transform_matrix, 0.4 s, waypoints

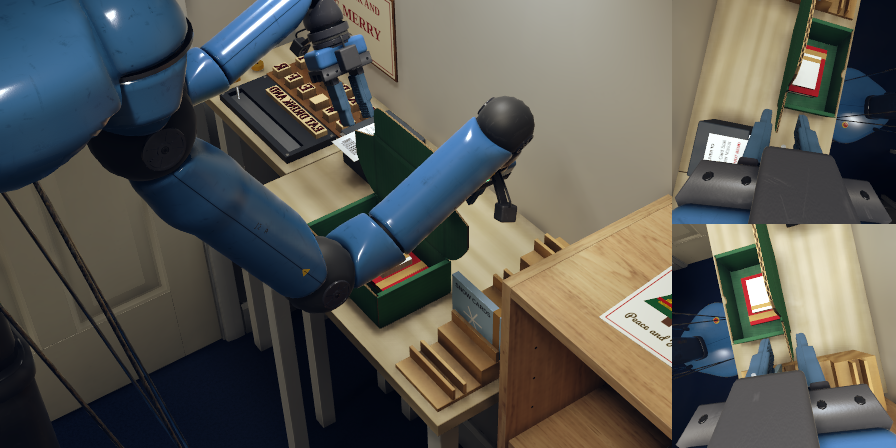R 581 -162 218, 7 48 -88, 98 -18 -2, 30. L 617 111 218, -6 -49 -87, -100 8 2, 30. Base. Camera -327 -1095 1284, 45 62 -65, 77 -64 -7
right matrix: 0.162 0.984 0.069 0.581 0.861 -0.175 0.477 -0.162 0.481 -0.018 -0.876 0.218; gripper: 0.030
left matrix: -0.063 -0.996 -0.060 0.617 -0.868 0.085 -0.489 0.111 0.492 0.021 -0.870 0.218; gripper: 0.030
base: 0.000 0.000 0.000

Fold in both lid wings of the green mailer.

right matrix: 0.118 0.991 0.069 0.583 0.858 -0.137 0.496 -0.167 0.500 0.001 -0.866 0.179
left matrix: -0.110 -0.992 -0.068 0.619 -0.859 0.129 -0.495 0.104 0.500 0.004 -0.866 0.178
